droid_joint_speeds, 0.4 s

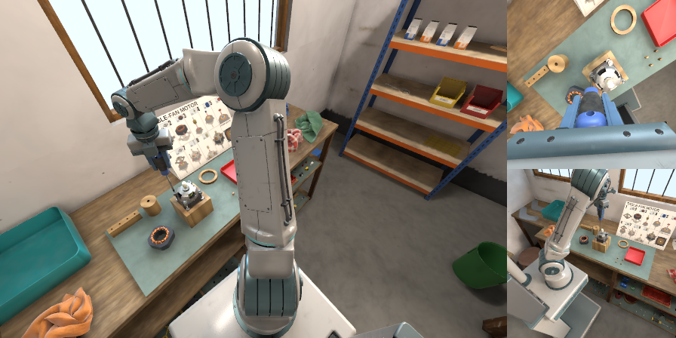R joints 40 30 59 102 -28 65 -128, 540 32 296, 0 0 -100, -40 -92 0, 31. Torso joints 589. Base. Camera -14 99 780, 53 -43 -73, -63 -77 0

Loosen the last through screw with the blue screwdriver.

[-0.26, -0.17, -0.42, -0.02, 0.28, -0.08, 1.43, 1.00, 0.000, 0.000, 0.000, 0.000]
